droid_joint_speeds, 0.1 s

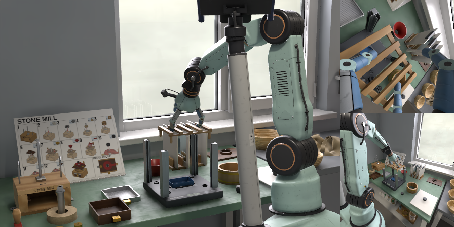R joints -18 -7 119 144 -32 -67, 461 79 270, 56 -10 -82, 27 -92 29, 105, tips 0 -55 146, 57 32 146, -52 31 146. Torso joints 231. Base. Camera -1037 1006 665, 85 -49 -20, -51 -86 -2

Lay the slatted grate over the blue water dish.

[-0.08, 0.22, 0.23, -0.60, 0.31, 0.63, 0.37, 0.000, 0.000, 0.000, 0.000, 0.000, 0.000, 0.000, 0.000, 0.000, 0.000, 0.000, 0.000, 0.00]
